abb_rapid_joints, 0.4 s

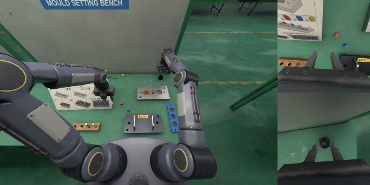R joints 1 76 4 25 -25 71 9, 730 -208 73, 15 -1 -99, -7 -100 0, 41. L joints -10 22 -5 114 -25 49 22, 402 199 151, 0 0 -100, 0 -100 0, 41. Torso joints 577. Base. Head 0 54. Camera 47 0 731, 58 0 -82, 0 -100 0
T_ROB_R: MoveAbsJ [0.6,76.4,3.5,25.1,-25.2,71.0,9.1], vmax, fine, tool0;
T_ROB_R: g_MoveTo 41.5;
T_ROB_L: MoveAbsJ [-9.8,21.5,-4.5,114.4,-24.6,48.8,22.4], vmax, fine, tool0;
T_ROB_L: g_MoveTo 41.5;
Set_torso [577.2];
Set_base [0.0,0.0,0.0];
Set_head [-0.1,54.4];

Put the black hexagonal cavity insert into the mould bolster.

T_ROB_R: MoveAbsJ [-0.4,80.3,-0.3,21.8,-24.4,71.3,30.1], vmax, fine, tool0;
Set_head [-0.2,54.3];
